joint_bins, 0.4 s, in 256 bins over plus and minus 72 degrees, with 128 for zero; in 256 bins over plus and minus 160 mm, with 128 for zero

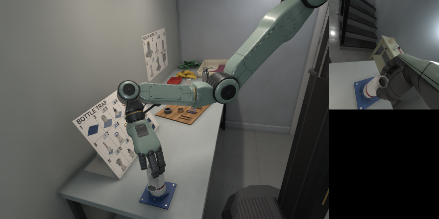R joints -17 39 65 38 -106 -89, 606 283 140, 0 0 -100, -44 90 0, 40, tips 19 27 149, 31 86 150, 8 86 149, -14 48 80. Torso joints 735. Base. Camera 487 779 617, 11 -88 -47, -99 -7 -10

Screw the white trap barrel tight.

129 120 142 127 136 149 44 129 138 126 127 124 127 128 125 127 128 128 126 128 128 128 128
